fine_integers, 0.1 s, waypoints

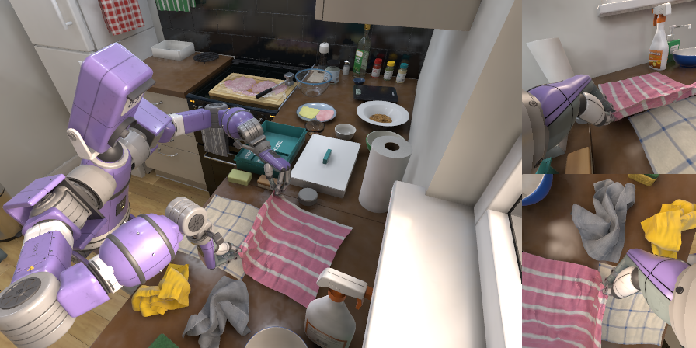R 499 -95 73, 48 64 -60, -33 -50 -80, 0, tips 15 43 124, 22 51 126, 4 45 124, -12 47 122. L 545 163 67, 13 -46 -88, -96 17 -22, 0, tips 14 -42 124, 21 -50 125, 5 -49 126, -13 -47 121. Base. Camera 724 -506 754, -24 71 -66, 96 29 -5
49870,-9469,7349,-21387,6605,-3711,0,1510,4349,12432,2202,5115,12595,368,4508,12445,-1238,4717,12162,54478,16317,6746,17958,-22439,6637,0,1389,-4168,12432,2138,-4951,12540,476,-4929,12607,-1264,-4666,12143,0,0,0

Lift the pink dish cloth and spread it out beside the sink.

47172,-8978,5290,-21752,6819,-3421,89,2008,8105,10238,1794,2560,11289,552,3641,11930,-1238,4711,12162,51724,16838,4202,17959,-22308,6317,0,2064,-8008,10237,1821,-2467,11212,485,-3697,11914,-1264,-4662,12144,0,1,0
